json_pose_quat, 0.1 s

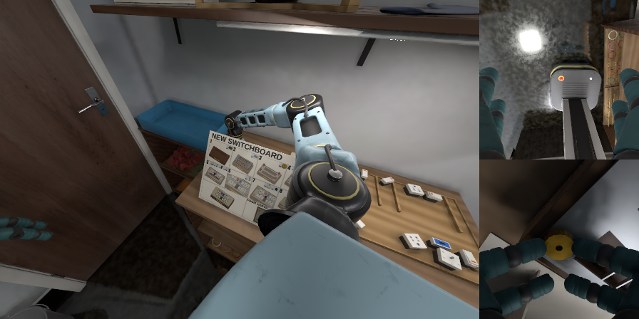R 436 -515 42, -7 5 -100, -61 -79 0, 19, tips 18 -17 108, 19 18 109, -19 12 106, -19 -13 106. L 523 142 271, 0 0 -100, 0 -100 0, 112, tips 19 66 131, 19 -66 131, -19 -66 131, -19 66 131. Base. Head -54 46. Camera 101 -67 625, 40 -57 -72, -81 -58 0
{"right": {"position": [0.436, -0.515, 0.042], "rotation": [0.012, -0.945, 0.323, 0.042], "gripper": 0.019, "thumb": [0.018, -0.017, 0.108], "index": [0.019, 0.018, 0.109], "middle": [-0.019, 0.012, 0.106], "ring": [-0.019, -0.013, 0.106]}, "left": {"position": [0.523, 0.142, 0.271], "rotation": [0.001, -1.000, 0.000, 0.001], "gripper": 0.112, "thumb": [0.019, 0.066, 0.131], "index": [0.019, -0.066, 0.131], "middle": [-0.019, -0.066, 0.131], "ring": [-0.019, 0.066, 0.131]}, "base": [0.000, 0.000, 0.000], "head": [-0.949, 0.799]}

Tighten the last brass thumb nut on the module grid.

{"right": {"position": [0.446, -0.508, 0.042], "rotation": [0.025, -0.791, 0.610, 0.036], "gripper": 0.003, "thumb": [0.018, -0.015, 0.108], "index": [0.019, 0.013, 0.107], "middle": [-0.019, 0.013, 0.106], "ring": [-0.019, -0.013, 0.107]}, "head": [-0.946, 0.799]}
